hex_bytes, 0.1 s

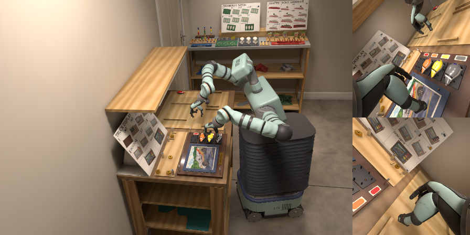R 36 987 1591, 13 99 -3, -97 13 21, 29, tips 13 11 105, 13 67 105, 6 37 62. L 97 975 1342, 0 100 0, 85 0 -53, 41, tips 13 -2 104, 12 -76 105, 5 -37 62. Base. Camera 1085, -5 53 85, 100 10 0

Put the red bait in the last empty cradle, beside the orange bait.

6E586E8027F17F575CA478008008008008008008008008008037FD7FF8008008007BD800800800800800800800800800800800800
